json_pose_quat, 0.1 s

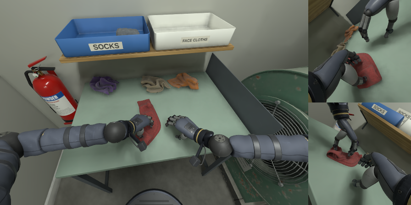R 425 -90 858, 34 31 -88, 65 60 47, 56, tips 15 11 124, 21 82 125, 4 82 125, -12 83 122, -27 85 109. L 438 40 835, 14 -11 -98, -79 58 -18, 54, tips 15 -13 124, 21 -81 125, 4 -81 125, -13 -81 122, -28 -84 109. Base. Head 0 49. Camera 128 0 1399, 66 0 -75, 0 -100 0
{"right": {"position": [0.425, -0.090, 0.858], "rotation": [0.098, 0.387, 0.890, 0.219], "gripper": 0.056, "thumb": [0.015, 0.011, 0.124], "index": [0.021, 0.082, 0.125], "middle": [0.004, 0.082, 0.125], "ring": [-0.012, 0.083, 0.122], "little": [-0.027, 0.085, 0.109]}, "left": {"position": [0.438, 0.040, 0.835], "rotation": [0.038, -0.450, 0.889, -0.080], "gripper": 0.054, "thumb": [0.015, -0.013, 0.124], "index": [0.021, -0.081, 0.125], "middle": [0.004, -0.081, 0.125], "ring": [-0.013, -0.081, 0.122], "little": [-0.028, -0.084, 0.109]}, "base": [0.000, 0.000, 0.000], "head": [0.000, 0.849]}

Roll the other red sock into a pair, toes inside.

{"right": {"thumb": [0.015, 0.012, 0.124], "middle": [0.004, 0.083, 0.125]}, "left": {"position": [0.439, 0.040, 0.823], "rotation": [0.044, -0.449, 0.888, -0.088], "thumb": [0.015, -0.012, 0.124], "index": [0.021, -0.082, 0.125], "middle": [0.004, -0.082, 0.125], "ring": [-0.012, -0.082, 0.122]}, "head": [0.002, 0.846]}
